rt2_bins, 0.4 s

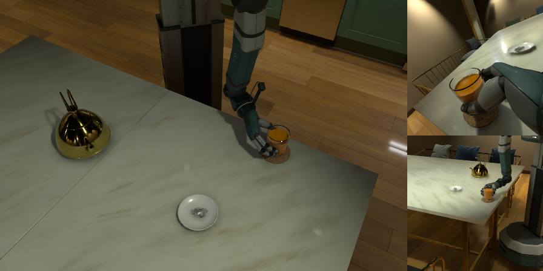R 545 142 47, 56 71 -42, 79 -62 0, 55, tips 16 10 124, 21 80 125, 4 80 125. Camera 1202 -254 909, -65 15 -75, 24 97 -1

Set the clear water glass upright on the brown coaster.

0 128 128 127 128 128 128 94 127 107 131 128 146 130 128 143 130
